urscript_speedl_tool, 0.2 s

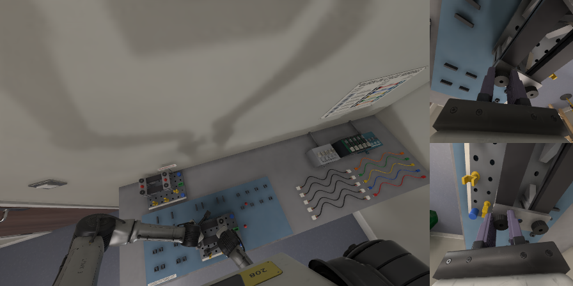R 55 870 -115, 0 100 0, -64 0 77, 23. L -99 869 -89, 0 100 0, 63 0 -78, 24. Base. Camera 1011, 0 90 43, 100 0 0

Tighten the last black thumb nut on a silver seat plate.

speedl(in_tool([0.000, 0.000, 0.000, -0.01, 0.01, -0.16]), a=5) # right
rq_move(151) # right
speedl(in_tool([-0.003, -0.003, 0.000, 0.01, -0.01, -0.18]), a=5) # left
rq_move(149) # left
set_base([0.000, 0.000, 0.00])
